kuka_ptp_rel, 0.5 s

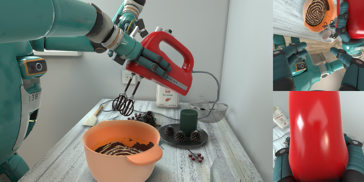R joints 86 82 -60 131 -129 57 -26, 534 -163 1090, 77 30 -56, 36 -93 1, 70, tips 0 -43 146, 12 43 147, -12 45 147. L joints 91 30 -33 82 -72 100 -3, 430 -56 1131, -34 -56 -76, 28 -83 49, 59, tips 0 39 138, 12 -38 139, -12 -38 138. Torso joints 462. Base. Camera 388 -770 1195, 14 95 -27, 99 -15 0

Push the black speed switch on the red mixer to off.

R: PTP_REL {A1 -17.06, A2 6.91, A3 3.29, A4 5.22, A5 -20.51, A6 -23.09, A7 3.30}
R: GRIP(55.5)
L: PTP_REL {A1 -0.32, A2 0.99, A3 1.01, A4 7.12, A5 -6.77, A6 -2.67, A7 -20.28}
L: GRIP(59.7)
